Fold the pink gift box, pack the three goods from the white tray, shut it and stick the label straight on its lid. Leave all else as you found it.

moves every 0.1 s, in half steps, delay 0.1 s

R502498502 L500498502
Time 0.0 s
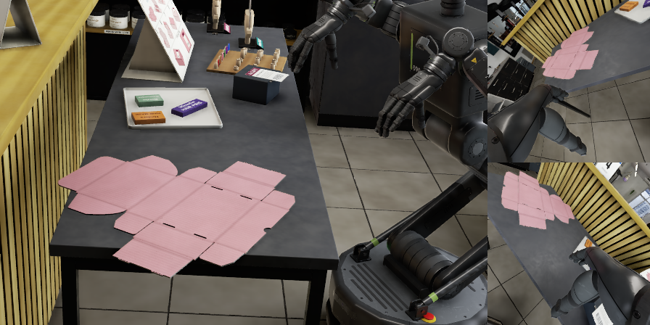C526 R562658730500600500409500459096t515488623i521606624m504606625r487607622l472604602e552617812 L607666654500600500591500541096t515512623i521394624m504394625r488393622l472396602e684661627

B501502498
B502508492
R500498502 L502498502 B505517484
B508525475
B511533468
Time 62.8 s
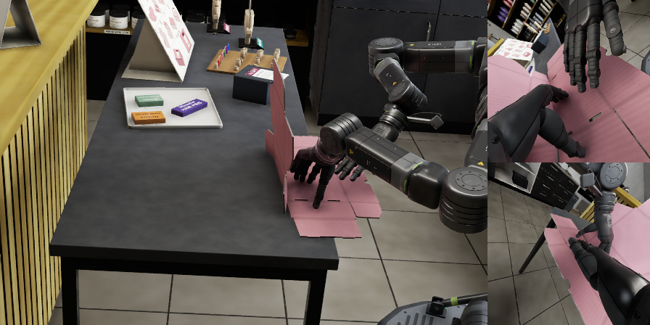C526 R594703655491599490429486431030t555604575i527643597m504653602r482645598l460623585e613656756 L558702635483598500512502401096t512514621i521395624m504392624r488393621l472397603e619660554

R486530494516512482500e496526462 Lt512495502m504512503
R494516498 Li502500500
Lt512494502
hold
Rm499499502 Lt513494502i502498500
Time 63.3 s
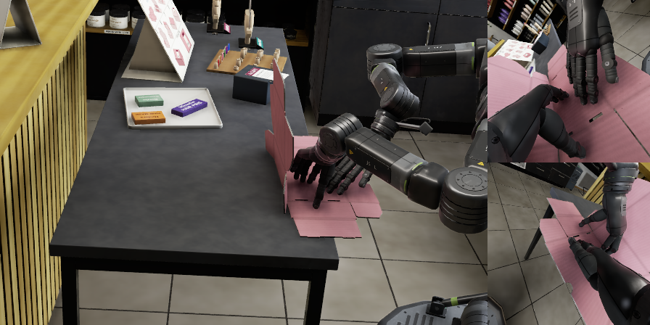C526 R591707653502600501422502437030t555604575i527643597m505654600r482645598l460623585e611659748 L558702635482598501512503401096t513515621i522396625m505394625r488393621l472397603e619660554

Li501498499m503511503
Rm499498502 Lt513494501
Rm499498502
Li501499500
Lt511494502
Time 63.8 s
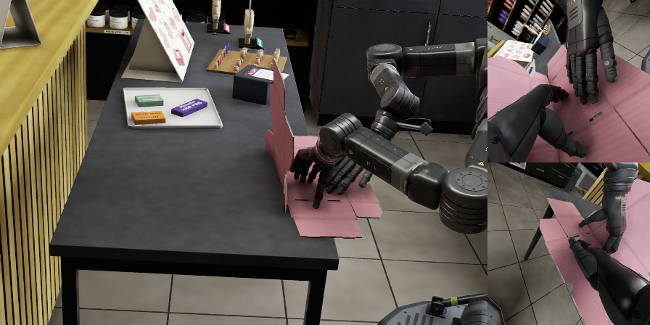C526 R591707653501600501422501437030t555604575i527643597m504654601r482645598l460623585e611659748 L558702635482598501511503401096t513514622i522394624m505393625r488393621l472397603e619660554

Rm500498503 Lt506494502i500501500
Lt509494502
R498502502m500497503 Lt503493501m503511503
R496510500502502496500m500499501 Lt507494501i499503501
R496518500506502492500 Lt501493501
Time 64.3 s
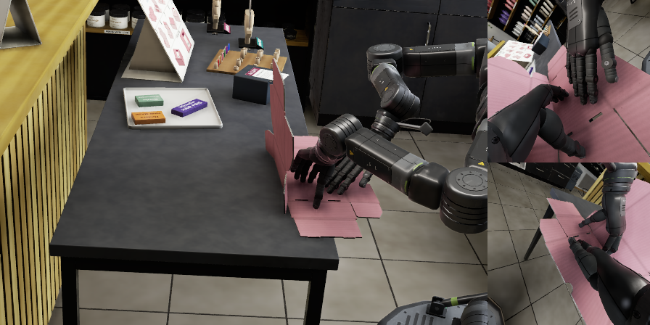C526 R591707653501600500422501437030t555604575i527643597m505654602r482645598l460623585e611659748 L558702635482598502511504401096t512515621i522394624m504394625r488393621l472397603e619659554

R496518500m499497503 Lt502493502i499504501
R496516502504502494500r501497503 Lt507494502i499505501
R496514502m500494507 Li500506502
Rr501497502 Li500506502m505511503
Ri500499500r501500500 Li500507502
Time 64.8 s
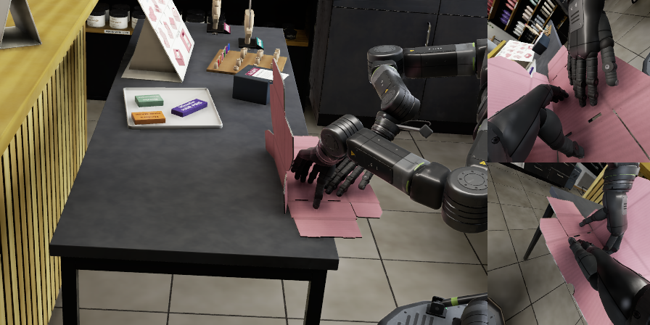C526 R591708653501600501422501438031t555604575i527644597m504656598r482645597l460623585e611660747 L559702635482598502512504401096t511515621i521396624m503394625r488393621l472397603e619659554

Rm499494507 Li500508502m505510503
Ri500500499m499493508 Li500508502
Ri499500500r500499501 Li499509502
Rm499492509r500499500 Lm505508503
Ri500500501 Li499510503
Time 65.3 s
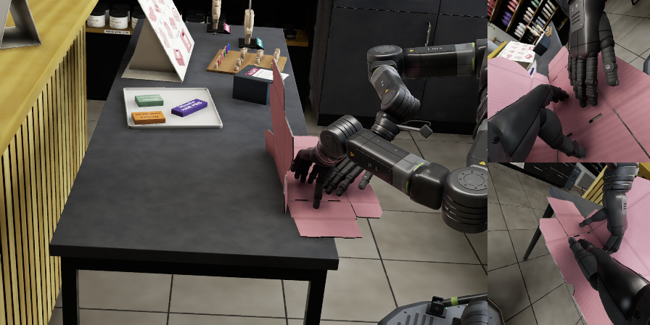C526 R591708653501600500422501438031t555604575i527644596m505656598r482646597l460623585e611660747 L559702635482598503511505401096t512515620i521398625m503396626r488393621l472397603e619659554

Rm499492510r500499501 Lm505507502
Rm499491510r500500501
Rm499490511r500500501 Li500506501m505507502
Rr500499501 Li500504501m505506502
Rm499489512 Li500503500
Rm500488512 Li500501500m505505502
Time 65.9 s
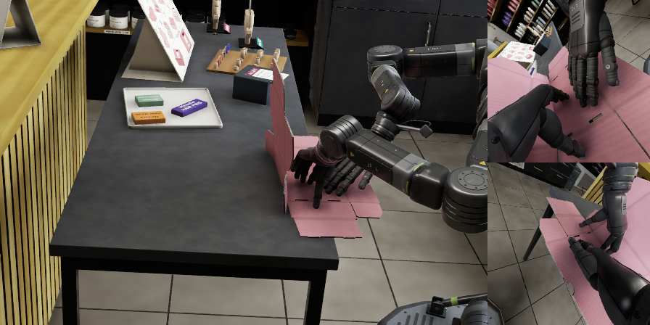C526 R591708652501600500422501438031t555604575i527644597m504656599r482645597l460623585e611660747 L558702635482598504512506401096t512515620i520401626m504396626r488393621l472397603e619659554

Rm500488513 Li501500500
Rm500487513 Li501499499m506504501
Li501498499
Rm500487513 Li500497499
Rm499487514 Lt507494502i500497499m505504502
Li500496499
Rm499486514 Li500496499
Rm500486514 Li500496498
Rm500486514 Li500496499
Rm500487513
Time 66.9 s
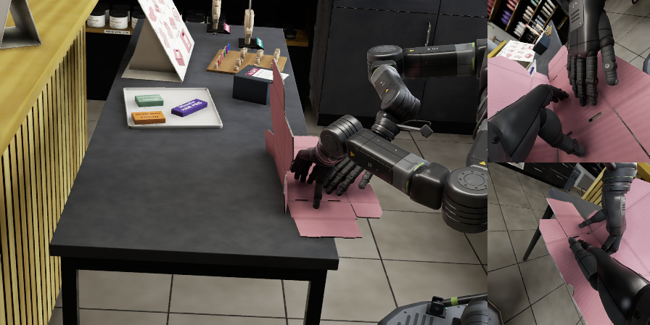C526 R591708652500600500422500438030t555604575i527644597m504654601r482645597l460623585e611660747 L558702635482598503512505401096t512513621i521397625m504394625r488393621l472397603e619659554

Li501495498
hold
hold
Rm500486513 Li500501501
hold
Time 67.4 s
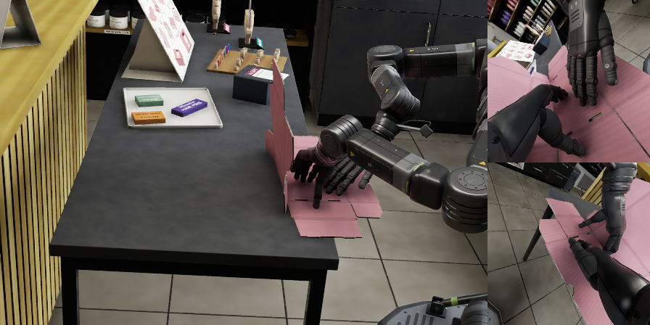C526 R591708652500600500422500438030t555604575i527644597m504654601r482645597l460623585e611660747 L558702635482598503512505401096t512514621i522392623m504394625r488393621l472397603e619659554

hold
Rm500485514 Li499501501
hold
R500502512502492496500 Lm505504502
R504486518494484504500 Li500501501
